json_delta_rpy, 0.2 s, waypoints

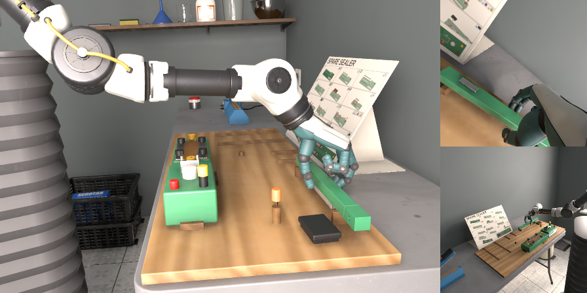R 579 -467 57, 0 0 -100, 92 -39 0, 37, tips 15 21 124, 24 73 125, 6 73 125, -10 40 66, -21 39 60. Base. Camera 119 -956 315, 43 86 -27, 89 -45 -5

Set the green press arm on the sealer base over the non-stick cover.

{"arm": {"position": {"x": -0.2, "y": -0.2, "z": 0.0}, "grip": 0.30, "thumb": {"thumb_x": 0.0, "thumb_y": 5.0, "thumb_z": 0.0}, "index": {"index_x": 0.0, "index_y": -4.0, "index_z": 0.0}, "middle": {"middle_x": 0.0, "middle_y": -4.0, "middle_z": 0.0}, "ring": {"ring_x": 0.0, "ring_y": -0.1, "ring_z": 0.0}, "little": {"little_x": 0.2, "little_y": 0.0, "little_z": 0.1}}}
